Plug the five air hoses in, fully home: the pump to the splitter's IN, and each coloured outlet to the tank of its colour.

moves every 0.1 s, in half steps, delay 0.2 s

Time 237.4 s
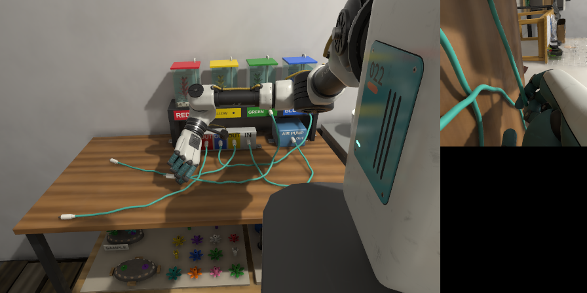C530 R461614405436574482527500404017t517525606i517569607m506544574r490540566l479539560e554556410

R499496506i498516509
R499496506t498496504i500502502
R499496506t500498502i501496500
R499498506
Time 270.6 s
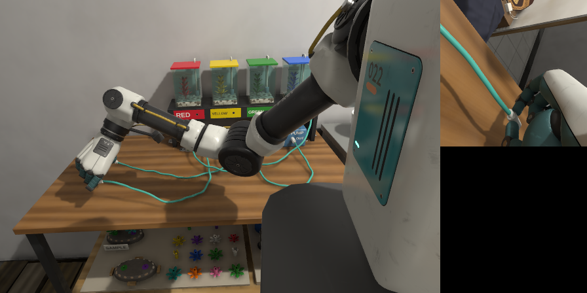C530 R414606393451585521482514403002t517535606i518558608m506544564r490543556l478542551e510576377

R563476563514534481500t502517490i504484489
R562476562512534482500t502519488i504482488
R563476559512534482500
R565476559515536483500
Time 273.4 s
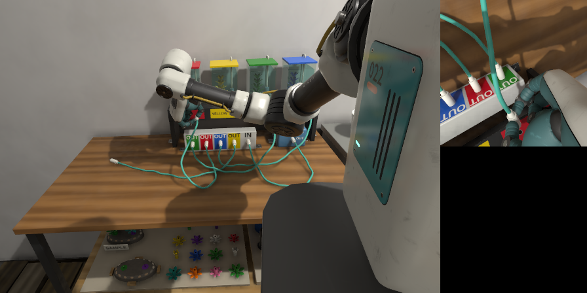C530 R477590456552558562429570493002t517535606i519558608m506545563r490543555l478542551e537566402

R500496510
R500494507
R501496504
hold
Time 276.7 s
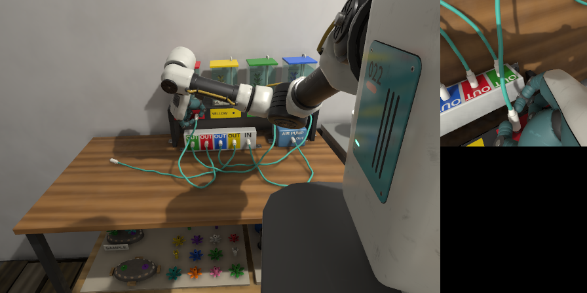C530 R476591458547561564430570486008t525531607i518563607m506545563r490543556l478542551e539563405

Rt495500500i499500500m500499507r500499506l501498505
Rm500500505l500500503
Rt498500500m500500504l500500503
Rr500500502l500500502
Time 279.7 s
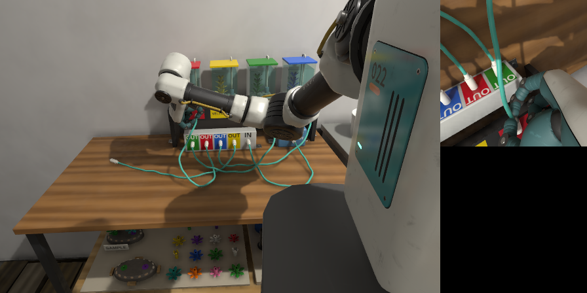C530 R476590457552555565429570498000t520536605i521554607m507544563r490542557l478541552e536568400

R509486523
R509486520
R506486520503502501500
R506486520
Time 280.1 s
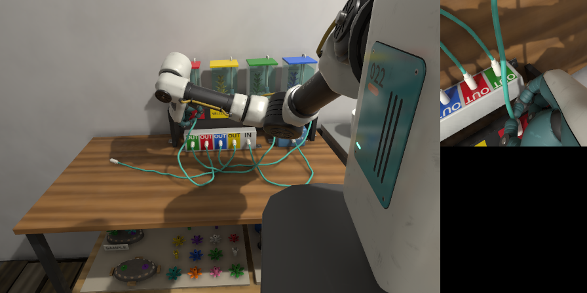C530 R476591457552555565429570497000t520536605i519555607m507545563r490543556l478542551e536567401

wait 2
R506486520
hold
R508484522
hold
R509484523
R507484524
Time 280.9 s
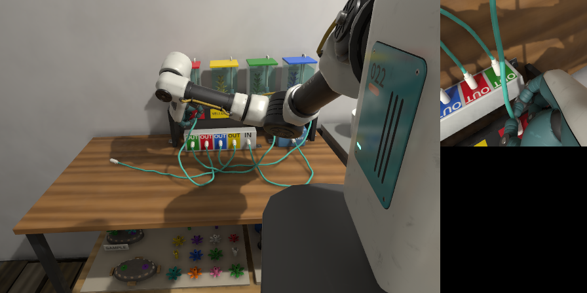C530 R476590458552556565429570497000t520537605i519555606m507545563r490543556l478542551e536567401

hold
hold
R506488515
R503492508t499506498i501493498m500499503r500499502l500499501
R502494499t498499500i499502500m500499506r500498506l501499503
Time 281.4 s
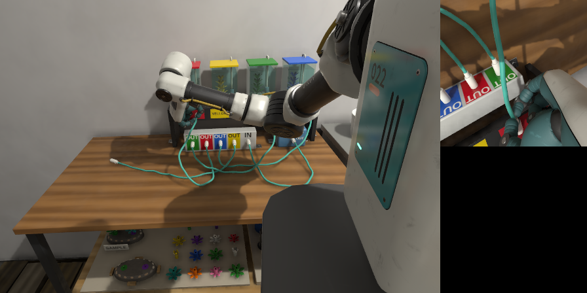C530 R476590458552556565429570497000t520537605i519555606m507545563r490543556l478542551e536567401

R502496492t498494502i499508501m500498508l501498507
R503496483t497493503i498509501m500499508l500499505
R504496478t498494501i498508501m500500503r500500502
R501496480t499498500i499503501m500501504r500500502l500500502
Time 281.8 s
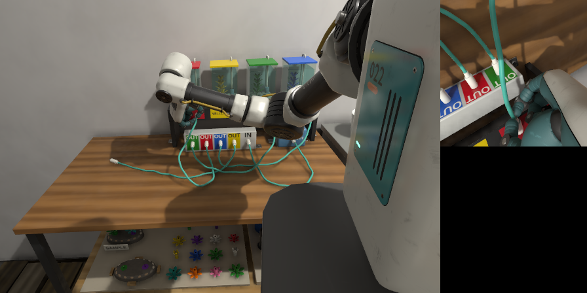C530 R476590457553555565429570499000t519535605i519557606m507544568r490541561l479540554e536568400

Rt500500499r500500502
R501496494i500499500r500500502
Rr500500502l500500501
Rr500500502
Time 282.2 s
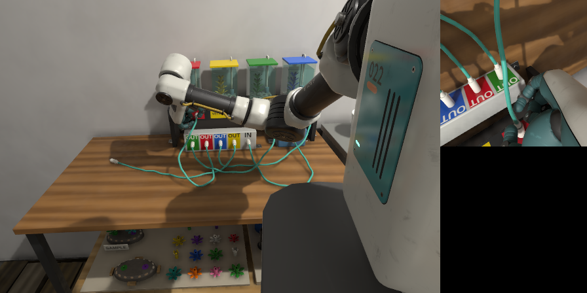C530 R476590454553555565429570499009t517530607i517565608m507544574r490541564l478539558e537569400

R502496496t500496500i500503500
R502496492
R496488483498498501500t500497500
R488476472497496502500
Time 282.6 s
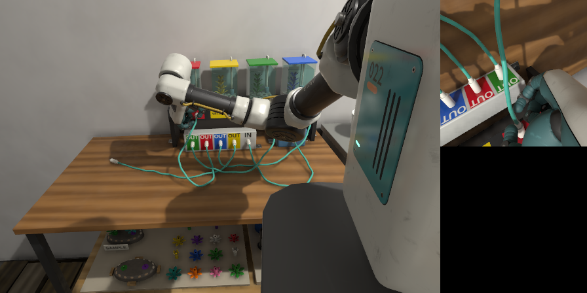C530 R477590454553555565429570499011t517529606i518565608m507544575r490541566l478539559e537569400

R472464463493488505500
R456464460487480509500
R442468462483474514500
R435476465480470516500
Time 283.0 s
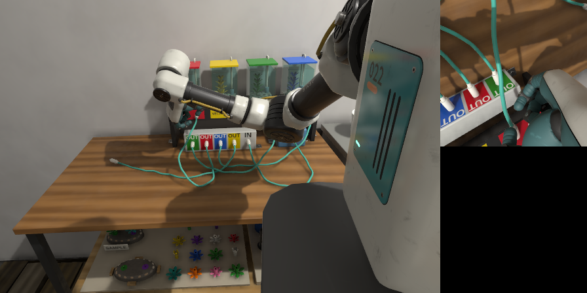C530 R473586449548558566427568493014t517527606i518567608m507544575r490541566l478539559e534569399

R432482469481468518500
R429488471483468517500
R431490474484468519500
R432492476484470519500
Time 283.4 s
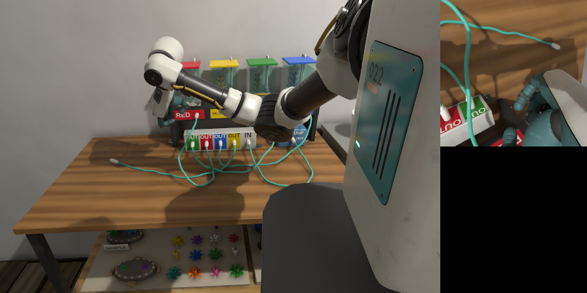C530 R461583443530569565425559472014t517527606i518567608m507544575r490541566l478539559e530568399

R438492480484470519500
R443494481487474516500
R459496487492480513500
R480496492496490508500
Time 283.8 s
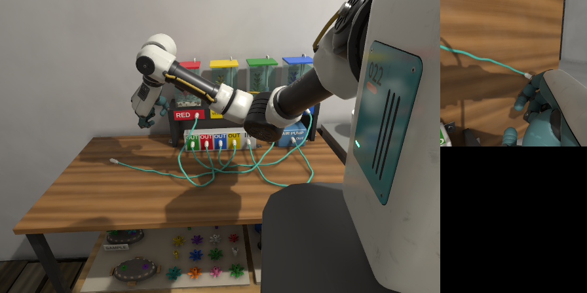C530 R444582438505580560427544447014t517527606i518567608m507544575r490541566l478539559e522566397

hold
hold
hold
R503498498
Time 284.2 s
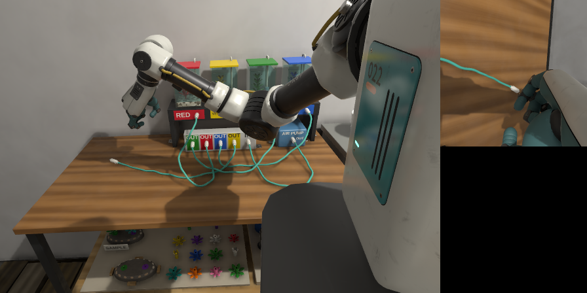C530 R440582437498582558429539442014t517527606i518567608m507544575r490541566l478539559e522565397

R502508496e501508502
R501524497e501524504
R501542497499500498500e502540506
R502552499e503548508
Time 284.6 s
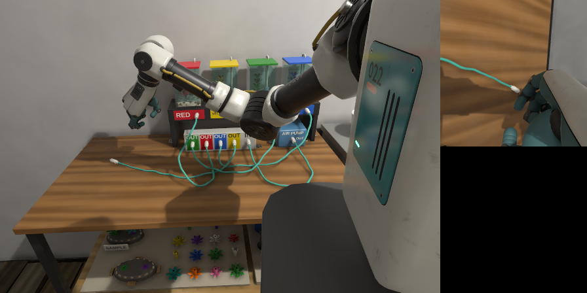C530 R440583437498582558429539442014t517527606i518567608m507544575r490541566l478539559e522566398

R502552499e507548510
R502546499e507546510
R502540496e505542511
R502536496e506540513
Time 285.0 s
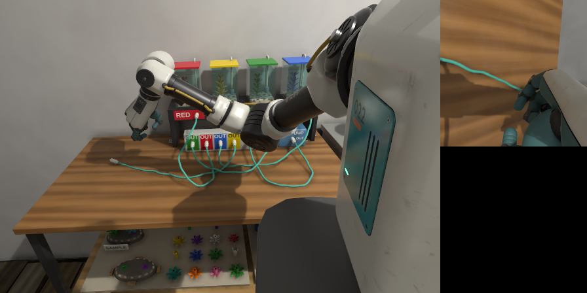C530 R440594437498582557429540441014t517527606i518567608m507544575r490541566l478539559e523575398

R503534498e506540513
R502530499e504536517
R502516499e502528518
R501500497501500502500
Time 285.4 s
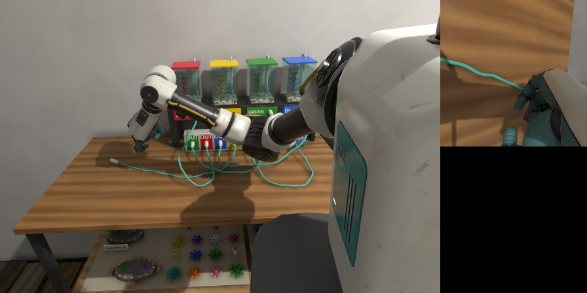C530 R440604437499582557429540441014t517527606i518567608m507544575r490541566l478539559e524586401

hold
hold
hold
hold
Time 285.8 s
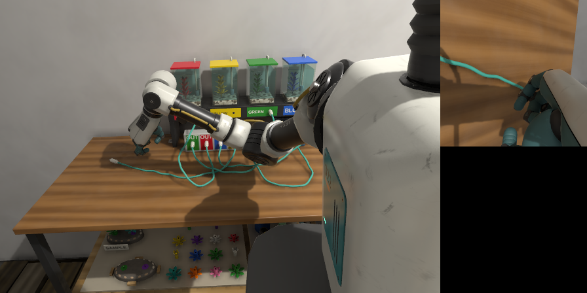C530 R440604437498582558429539442014t517527606i518567608m507544575r490541566l478539559e524587403

R482500502497494507500
R462500504495488513500
R444500507492482520500
R435502508490478524500
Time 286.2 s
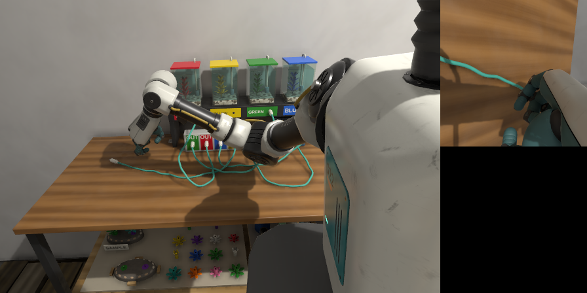C530 R439605437496582557429538440014t517527606i518567608m507544575r490541566l478539559e524587403

R429504510490476528500
R428506511492478530500
R425510511493480532500
R426516509493482532500
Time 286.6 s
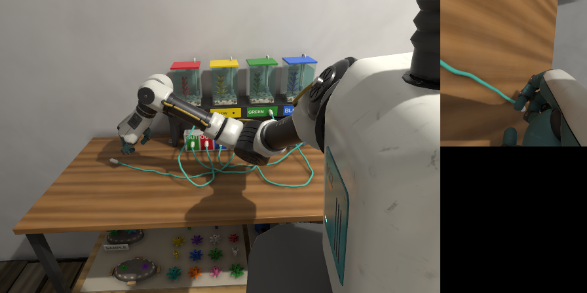C530 R426606439476583550434523429014t517527606i518567608m507544575r490541566l478539559e518586401

R435520508496484529500
R447524507497488527500
R466528504498492518500
R480528499498496511500
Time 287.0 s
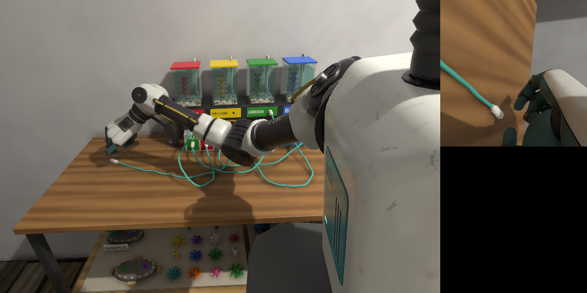C530 R410609441453578541440506420014t517527606i518567608m507544575r490541566l478539559e510584399

R492518498
hold
hold
hold
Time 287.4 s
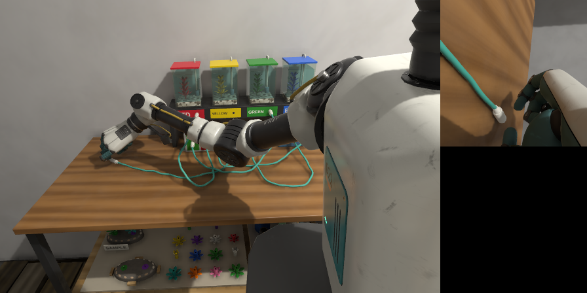C530 R404615441445574538443500418014t517527606i518567608m507544575r490541566l478539559e506583397

R504508492502494499500
R506520491502488499500
R504524492500488500500
R502518496
R502514496
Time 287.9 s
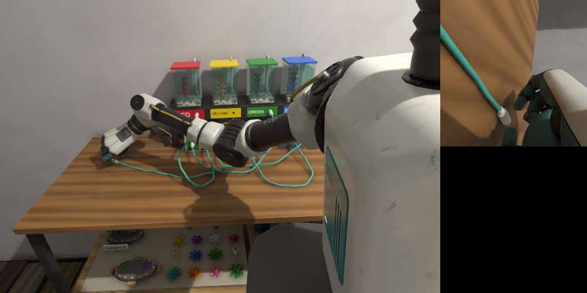C530 R404617441444574536446500416014t517527606i518567608m507544575r490541566l478539559e505583397

R502508496
hold
hold
hold
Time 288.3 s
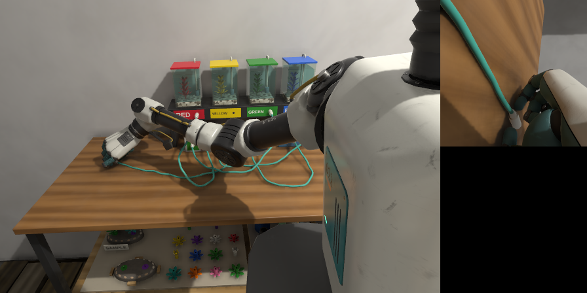C530 R404620440443574534448500414014t517527606i517567608m507544575r490541566l478539559e504583396

Rt501505500i501495500
hold
hold
Ri500495500
Ri500495500
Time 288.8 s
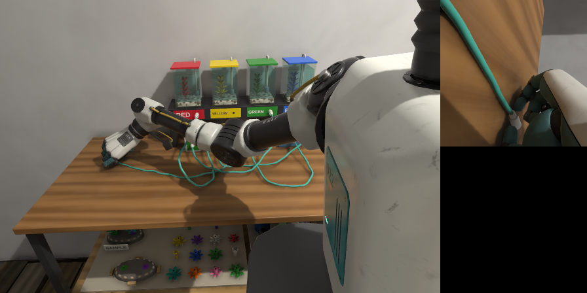C530 R404620440443574534448500414009t517530606i518564608m507544575r490541566l478539559e504583396

Rt500502500
Rt500503500i500495500
Rt500503500
Rt500503500i500495500
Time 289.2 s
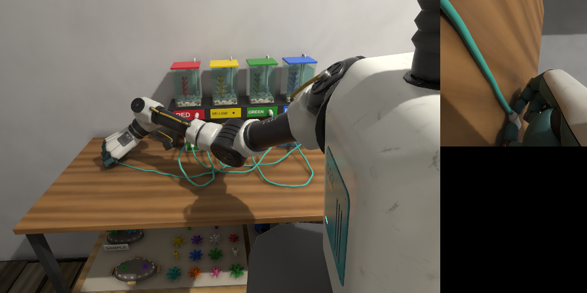C530 R404620440443574534448500414005t517532606i518560608m507544575r490541566l478539559e504583396

Rt500500499i500499499m500500499
Rt501502498i501497498m500500498r500500498l501500499
Rt501505497i501495497m500500497r500500497l501500497
Rm500500497
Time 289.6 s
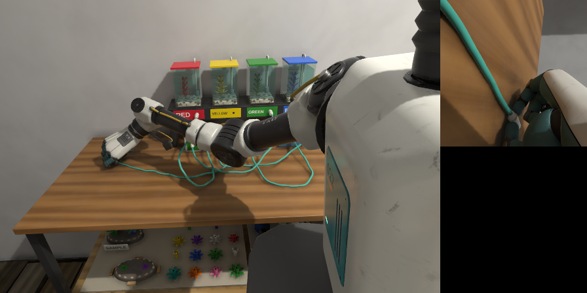C530 R404620440443574534448500414002t517534606i518558608m507544575r490541566l478539559e504583396

R506494498i501494498m500500497r500500497
R504486499m500500497r500500497l501501498
R504478499t501505498m500500497l501501498
R503470498t500503499i500496498m500500497r500500497l500500498
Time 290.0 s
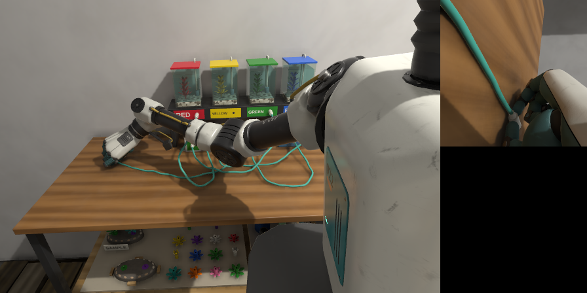C530 R404620440443574534448500414002t517534606i518558607m507544571r490540563l479540556e504583396

R502470496t500502499i500497499m500500497l500500498
R502472496m500500497r500501498
R501480497m500500499
hold
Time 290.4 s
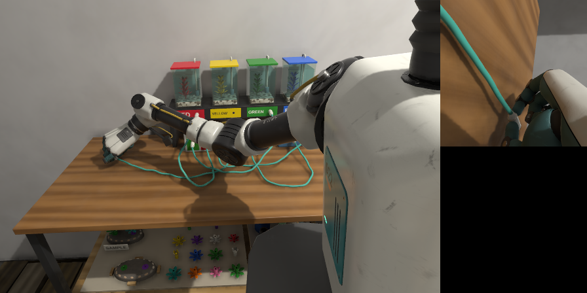C530 R404616440443575534448500414002t518534606i518558608m507544567r490540559l479540553e505582397

hold
hold
R503492473500498500500t500504498i501495497m500500501r499500501l500500501
R504488449500494500500t501507497i502492496m500500499r499501500l500501500
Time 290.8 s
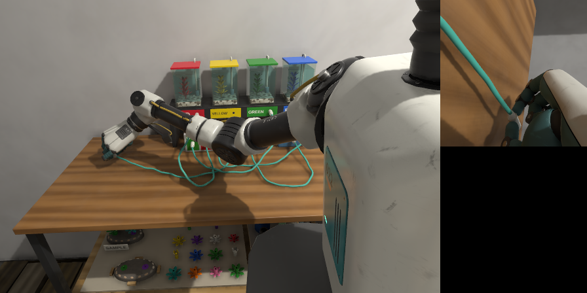C530 R404615440443575534448500414002t518534606i518558608m507544566r490541558l479540553e505582397

R507488425500486500500t501508496i502492495r500501499l500501499
R507488412501478502500t501509496i502491495m500501497r500501498l500501498
R512488402500470500500r500501498
R517488398500462500500r500501498
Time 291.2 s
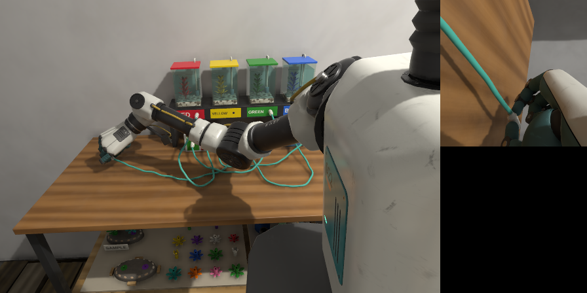C530 R405613430441574531454500411002t518534606i519558608m507544565r490542558l478541553e510587396

R522488405500458500500t501511495i501489494m500500499l500500499
R526492414500458500500t501513494i501487493
R530492421500458500500t501515492i502486491
R535492425499458498500t502516491i502484490
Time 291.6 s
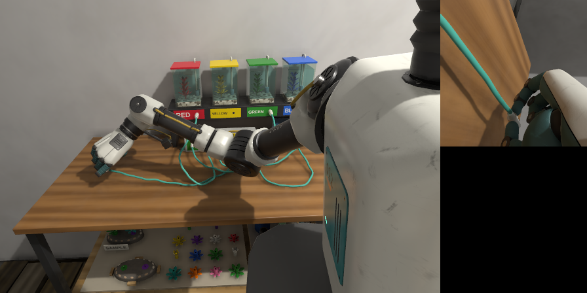C530 R407612413435574518474501403002t518534606i519558608m507545563r490543556l478542551e512590395

R540492428499458498500t503517490i499483488
R548492433500458500500t504518489i502482486
R561492434500458500500i504482487
R571490434500460500500
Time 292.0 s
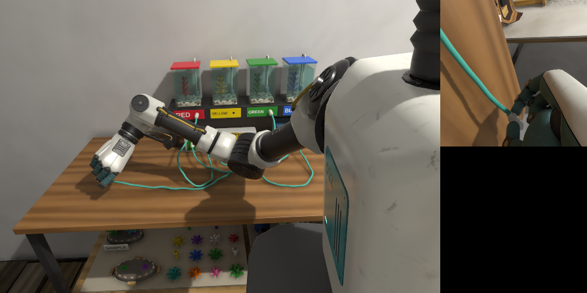C530 R414611397433574499502501400000t517535606i519557608m507545563r490543556l478542551e514592395

R586488441499470498500
R594484450500482500500
R595484461
R590484472497498499500
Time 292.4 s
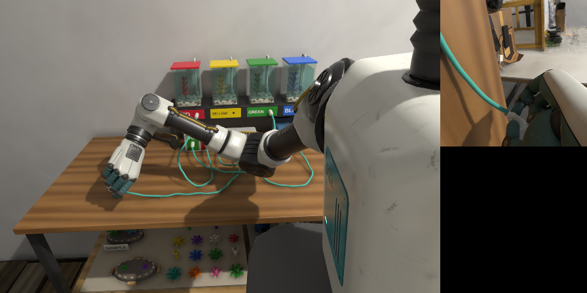C530 R430609383436574482529501404000t517536605i519557608m507545563r490543556l478542551e528591401

R578484483
R563486488
R534490493
R514494495t503516492i504484489
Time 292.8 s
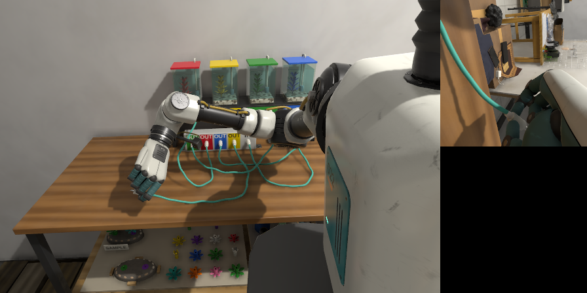C530 R447607378436574480530501405000t517536605i519557608m507545563r490543556l478542551e547572415

Rt502511495i502488492m500500499
R499498498500498500500t502507497i502492494m500501499r499501499l500501499
hold
Ri497491494
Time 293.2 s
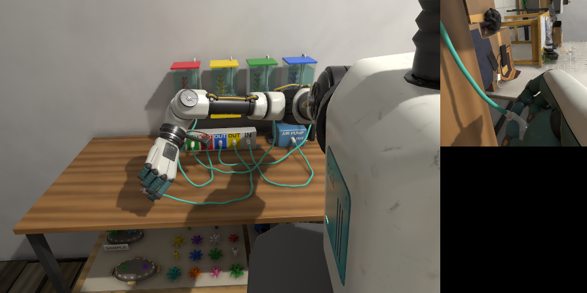C530 R450606377436574480530500405000t518536606i520557608m507545563r490543556l478542551e549568417

Ri500491495l501500500
hold
hold
B496501497
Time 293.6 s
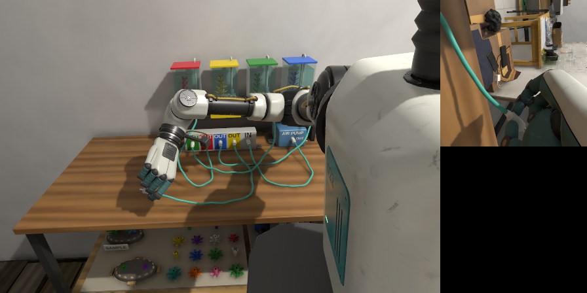C530 R449606377436574479531500405002t519535606i518557608m507546562r489544555l478543550e549569416

B485504487
B469507474
B456511463
B448513457
